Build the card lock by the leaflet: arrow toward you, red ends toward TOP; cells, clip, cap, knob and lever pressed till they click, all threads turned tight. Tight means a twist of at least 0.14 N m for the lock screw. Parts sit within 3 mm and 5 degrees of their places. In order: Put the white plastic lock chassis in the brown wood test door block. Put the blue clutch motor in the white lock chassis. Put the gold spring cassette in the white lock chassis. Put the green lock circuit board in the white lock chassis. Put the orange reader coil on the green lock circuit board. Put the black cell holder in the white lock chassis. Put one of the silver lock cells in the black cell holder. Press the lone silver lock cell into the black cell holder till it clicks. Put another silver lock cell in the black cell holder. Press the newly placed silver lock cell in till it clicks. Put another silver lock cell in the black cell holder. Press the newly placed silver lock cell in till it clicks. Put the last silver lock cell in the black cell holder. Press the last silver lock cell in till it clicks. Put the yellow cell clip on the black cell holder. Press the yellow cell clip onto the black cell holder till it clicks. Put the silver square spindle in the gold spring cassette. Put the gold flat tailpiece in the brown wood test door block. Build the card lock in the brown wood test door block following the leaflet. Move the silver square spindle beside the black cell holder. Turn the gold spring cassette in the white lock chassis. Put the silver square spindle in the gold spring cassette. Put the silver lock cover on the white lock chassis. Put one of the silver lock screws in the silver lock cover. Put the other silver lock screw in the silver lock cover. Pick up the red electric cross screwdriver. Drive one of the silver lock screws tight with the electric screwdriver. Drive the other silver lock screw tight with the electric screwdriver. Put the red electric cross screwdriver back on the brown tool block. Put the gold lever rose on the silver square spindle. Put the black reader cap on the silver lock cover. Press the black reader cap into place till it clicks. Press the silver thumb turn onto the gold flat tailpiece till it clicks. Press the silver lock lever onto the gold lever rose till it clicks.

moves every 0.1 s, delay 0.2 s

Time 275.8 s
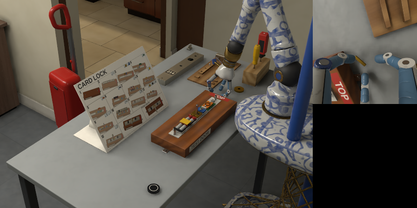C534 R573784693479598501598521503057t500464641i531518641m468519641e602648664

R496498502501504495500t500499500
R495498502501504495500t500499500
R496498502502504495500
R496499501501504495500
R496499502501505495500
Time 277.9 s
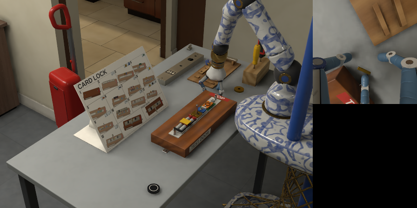C534 R568787696497600506599504487063t500461641i534520641m466520641e583653654

R502500506
R502500506
R501500506
R501499506
R500499506
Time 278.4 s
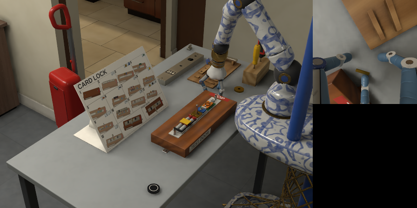C534 R569787699497600506599504487063t500461641i534520641m466520641e583654656

R499500506
R499500506
R499499505
R500498503
R501496500
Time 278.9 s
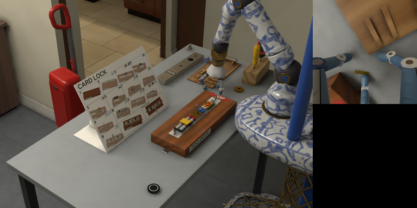C534 R569787702497600506599504487063t500461641i534520641m466520641e583655657

R501491499
R501488499
R500491500
hold
hold
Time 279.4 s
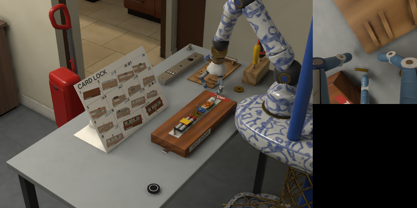C534 R569783702497600506599504487063t500461641i534520641m466520641e584652655

hold
R501504499
R502507498
R502508499
R500506500
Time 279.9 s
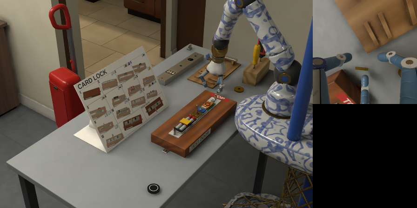C534 R569784702497600506599504487063t500461641i534520641m466520641e584653655

R500505500
R500504500
R501502502
R500500504
R500500505
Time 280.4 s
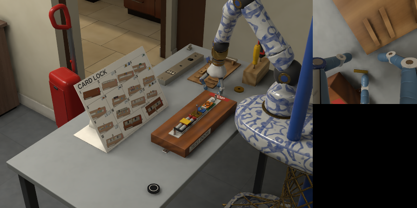C534 R570787702497600506599504487063t500461641i534520641m466520641e583654657

R501500504
R501500504
R501500504
R501500505501500499500
R501499504
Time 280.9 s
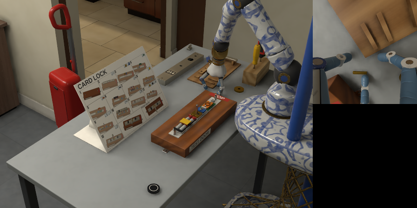C534 R570787705497600506599504487063t500461641i534520641m466520641e583655658

R501498501500500500500
R501495499
R501491499
R500488499
R500492500
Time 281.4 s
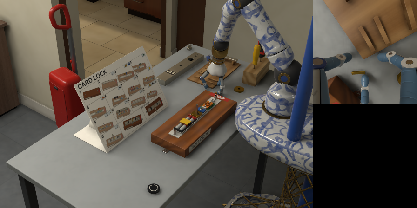C534 R571786705497600506599503487063t500461641i534520641m466520641e584654657

hold
R500500500
hold
R500500499500497500500t500502498i498499497m502499497
R501500498500486500500t500506494i493496491m507496491
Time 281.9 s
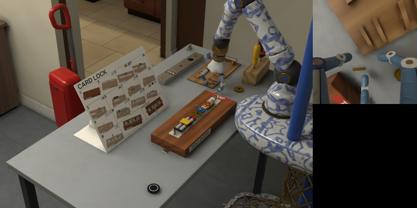C534 R570783705497600506599503487063t500461641i534520641m466520641e584653656

R502500497499474499500t500512492i490494492m510494492
R503500496499468499500i490494495m510494495
R502501496499467499500i491495498m509495498
R502501497499466499500i495497499m505497499
R502500497499466499500t500502499i495498499m504497499
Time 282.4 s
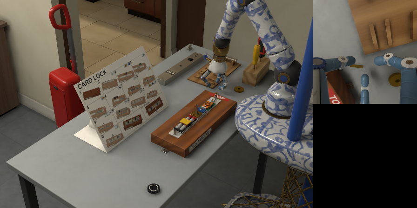C534 R571783704497600504597502524039t500472634i524513633m477514633e588652659

R502500497499467499500t500505499i497499500
R502501497499467498500t500503500i499500500m501500500e511499508
R501501498500466498500t500504498i498498498m503499498
R501500498500466499500t500501500i500499500m501500500
R502500496500467499500i499499500m501499500
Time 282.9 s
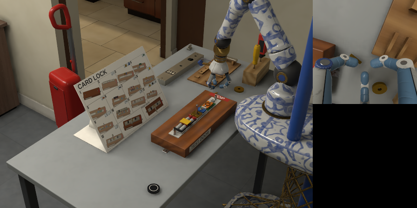C534 R572784702498600501566501575028t500477633i518511632m482511632e593652663

R502501496500467498500t500502500i496498499m503498499
R502503496500469498500t500501500i499500500m500499500
R502504496500474499500t500503499i497499499m503498499
R501503497500484500500t500501500i502501501m498501501
R500501499500494500500
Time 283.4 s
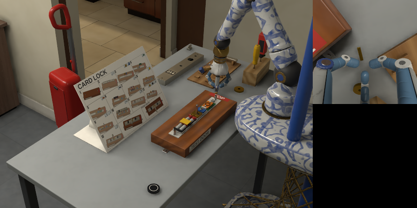C534 R573785700500600500513500599023t500479632i516509631m484509631e596651665

hold
Rt500500501
R500500500
R500505499
R500510498
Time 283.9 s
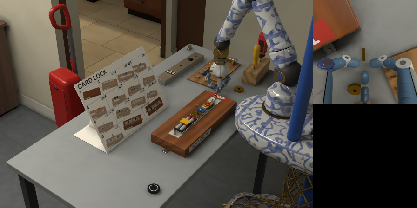C534 R573785699500600500503500600025t500480633i517510632m482510632e596652665

R500513498
R500512499
hold
R500502500
Rt500503500i498499500m502499500
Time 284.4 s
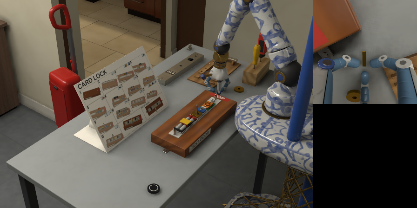C534 R573790699500600500503500600024t500480633i517510632m482510632e594654668

Rt500505500i496498500m504498500
hold
Rt500504500i496498500m504498500
Rt500504500i496498500m504498500
Ri496498500m504498500
Rt500504500i496498500m504498500
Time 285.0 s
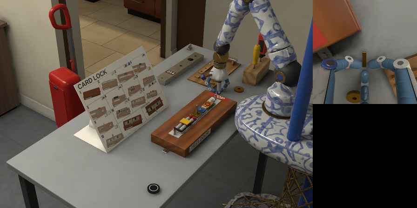C534 R573790699500600500503500600014t500486632i513508632m486508632e594655668

Rt500504500i496498500m504498500
Rt500499500i501500500m504498500
Rm504497500
Rm504497500
Rt500501500i500499500m502499500
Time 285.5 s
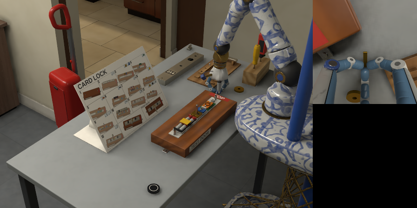C534 R573790699500600500503500600007t500488633i511507633m492505632e594654668

Rt500503499i497498498m501499498
Rt500504498i495497497m503499497
hold
Ri495496497
hold
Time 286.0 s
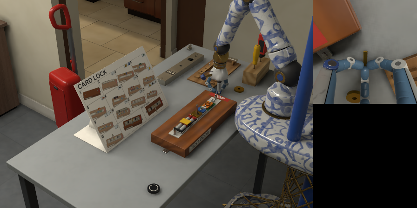C534 R573790699500600500503500600004t500488632i511507632m495503631e594655668

R500499500i496496498m501499499
R500498500t500502499i497496498
R500496500
R500494500
R500492500
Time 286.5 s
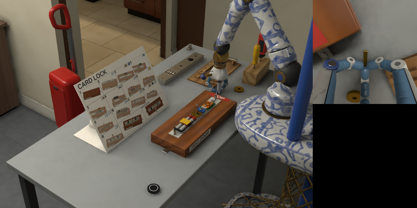C534 R573790699500600500503500600004t500488633i510507633m495503631e594654668

R501492500
R500492500
R500493500
Rt500503498i497496497
hold
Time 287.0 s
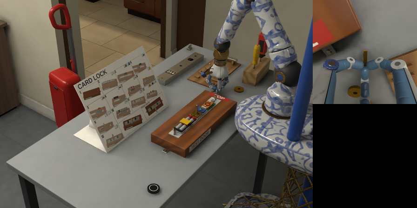C534 R573786699500600500503500600004t500488633i510507633m495503631e596652665

hold
R499494499501499499500
R499490497502497497500
R498489496503494494500
R498492497505493491500
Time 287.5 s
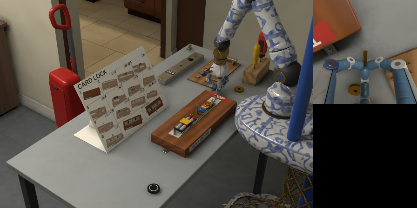C534 R573784699501600501503499600004t500488633i510507633m495503631e595650663

R498493498507492490500i496495497
R498494497507491490500t500504497i496495496
R498495497507491491500
R498496498507491491500
R498495497508491491500
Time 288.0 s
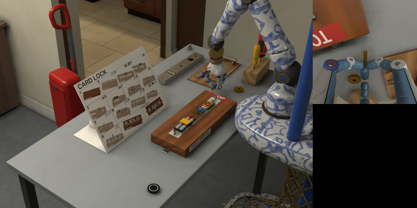C534 R572780697515598511488490599004t500488633i510507633m495503631e588650653

R498495497508492491500
R497496496509492491500
R497497496509491491500
R497496495509491491500
R497496494509492492500
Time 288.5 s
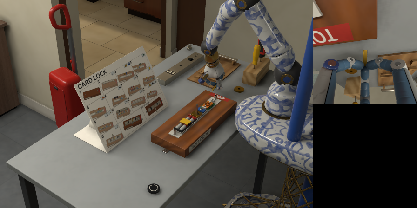C534 R571778696527592528470480593004t500488632i510507633m495503631e580651642

R495497493507493494500m502499499
R494497493505494495500
R497498495503497497500
R499499498
hold
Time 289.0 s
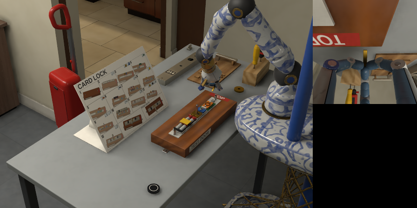C534 R569776694533584542456474586004t500488632i510507632m496503631e575653632

hold
R499501498
R498501496
R498502496501500500500
R498502496
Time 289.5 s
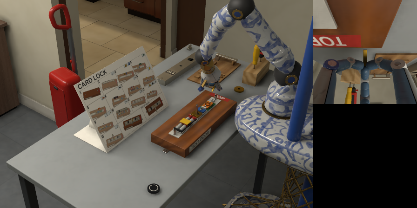C534 R569776693533584543456474586003t500488632i510506632m496503631e575654632

R499501497
R499499498
R499499499
R499500498
R499500498
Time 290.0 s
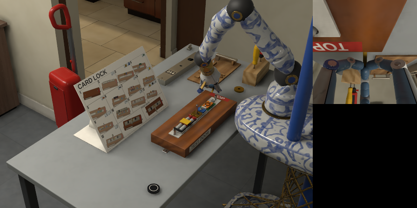C534 R568776691533584544456473586003t500489632i510506632m496502631e574654630

R499499498
R498499498
R498500498499500500500
R499500499498500501500
R499499499496500503500
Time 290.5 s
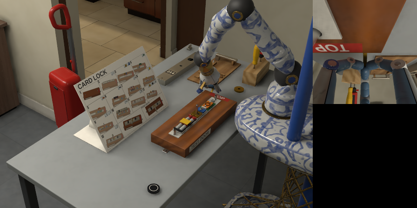C534 R567776690533584543456473586003t500488632i510506632m496502631e574654630

R499499499494500505500
R499499498493500506500
R499500498492500506500t500503498i497494497
R499500498491500506500
R499500499491500507500
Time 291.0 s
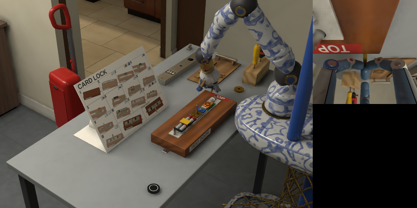C534 R567776689527589536458477588003t500488632i510507632m496502631e580650635

R499499499491500507500
R499499498491500507500
R498499498491500507500
R499500498491500506500
R499500498491500506500
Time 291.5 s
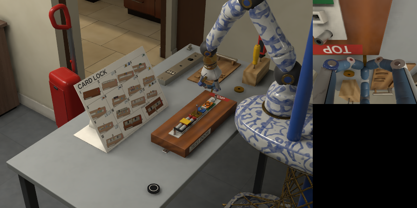C534 R566776688516596522460486591003t500488632i511506633m496502631e588647644

R499500498491500507500
R499500498491500507500t500504498i496497497
R499500498491500507500i496498497m502499498
R498499498491499506500
Rt500503498i496499498
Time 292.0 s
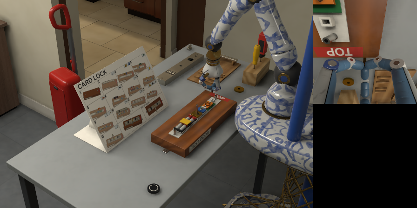C534 R564777686505600507461496592002t500489632i510504632m496503631e595646652

R500500500498500502500i497499498m501499499
R501499501
R502498502t500502499i497499499m501498499
R502498503i497500499
R502498503
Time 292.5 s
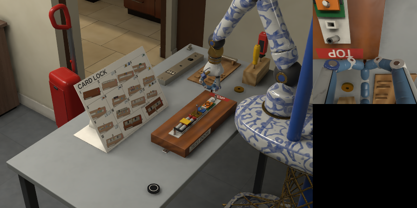C534 R564776686500600500461499592002t500489632i510504632m495503631e598645654

hold
hold
Rt500503498i497499498m502498498
hold
R500498500i496499498m503497498
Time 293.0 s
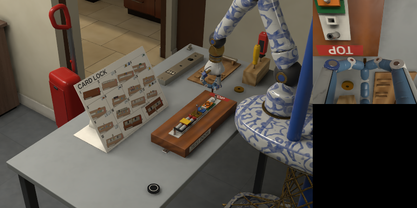C534 R565776687499600500461499592002t500489632i510505632m495503631e598645654

R500488500
R499478498
R495475492499500500500
R490479486497501501500m503497497
R486486480496501501500i495499497
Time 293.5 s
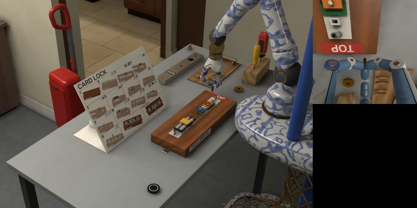C534 R564770686499600500461499592002t500489632i509505632m495503631e602642650

R485492476496501501500m504497497
R490495472497501502500m503497497
R496496471497501502500
R505497470496501502500
R510499472496501502500
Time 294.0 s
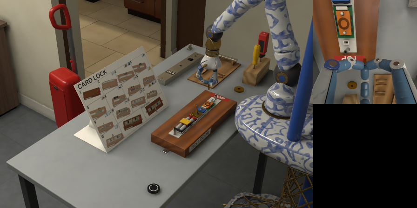C534 R558764674497600495462503593002t500489632i509505632m495503631e605640644

R511503477496501502500
R510507482
R506506490
hold
R500500500499500500500i496500497
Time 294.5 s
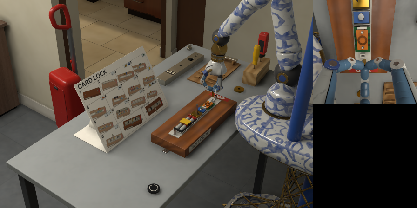C534 R562765662494599490464507593002t500489632i509505632m495503631e608638641

hold
hold
R500502500498498502500
R500503500497497504500
R500504501496497504500
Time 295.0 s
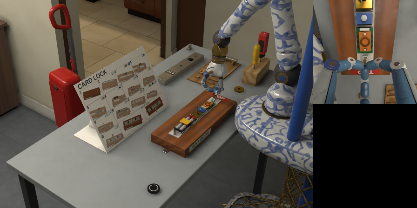C534 R562765662494599489463508593002t500489632i509506632m495503631e608639642

R500503501496497504500
R500502501497498503500
hold
hold
hold
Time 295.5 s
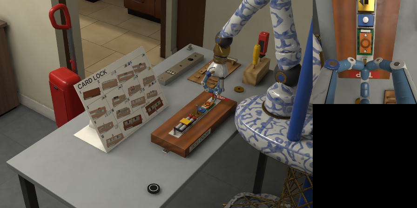C534 R562767662488598483459511590002t500489632i509506632m495503631e608639645

R500501500500501500500
R500502501499501500500
R500503501498502500500i497499498
R500504501
R500506500
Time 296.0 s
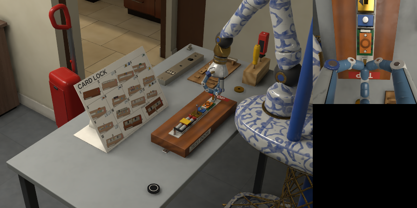C534 R562768662488598482460512591002t500489632i509506632m495503631e608640646

R500507500t500502499i498499500m502498499
R500505500m502498498
Rm503497498
Ri498499498m502499499
hold
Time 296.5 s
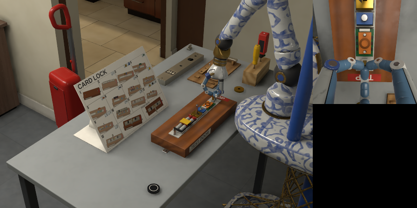C534 R562770662488598482461512591002t500489632i509506633m495502631e606640648

hold
Rt500501500i499500500m501500500
Rt500499500i500500501m499500500
Rt500498500i501501500
Rt500494500i505502500m492504501
Rt500496500m492505501
